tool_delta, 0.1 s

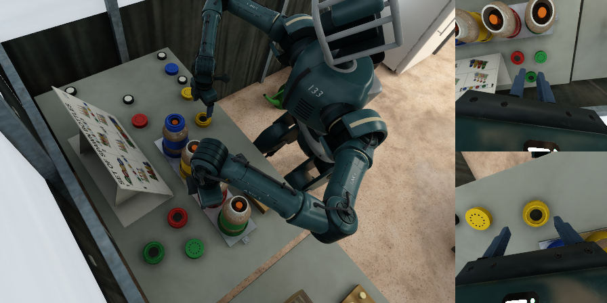R 10 912 758, 0 100 1, 57 1 -82, 86. L 25 714 293, 0 100 0, 29 0 -96, 23. Base. Camera 996, 10 85 52, 99 -12 0

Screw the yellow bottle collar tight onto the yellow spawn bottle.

R504514514499500479500 L500500500 B500500500
